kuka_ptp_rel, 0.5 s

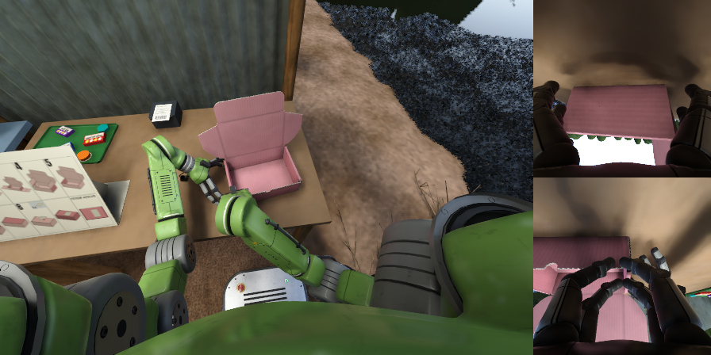R joints -55 -22 41 112 107 132 75, 383 54 95, 56 9 -82, -17 99 0, 4, tips 19 -17 147, 18 4 147, -18 7 148, -18 -6 148. L joints 8 -3 45 69 159 151 -56, 492 105 32, -5 -62 -79, 100 -4 -4, 126, tips 18 91 136, 18 -90 136, -18 -90 136, -18 91 136. Torso joints 622. Base. Camera 100 -9 674, 52 -7 -85, -14 -99 0

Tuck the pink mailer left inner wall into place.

R: PTP_REL {A1 1.27, A2 1.50, A3 -2.09, A4 -0.25, A5 2.59, A6 -3.02, A7 1.59}
R: GRIP(0.0)
R: SET_thumb({thumb_x 0.0, thumb_y 9.3, thumb_z 0.1})
L: PTP_REL {A1 -0.06, A2 -1.40, A3 0.45, A4 1.12, A5 -0.14, A6 0.22, A7 -0.03}
